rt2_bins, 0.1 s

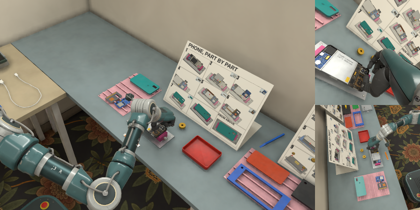R 566 -357 874, 0 1 -100, 100 -9 0, 9, tips 17 30 106, 18 64 108, 6 43 74, -10 40 66, -21 39 60. Base. Camera -52 -857 1798, 54 46 -71, 65 -76 0

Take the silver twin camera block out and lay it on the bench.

0 129 128 127 127 128 129 230 128 128 128 128 128 128 128 128 128 128 128 128 128 128 128 128 128 128
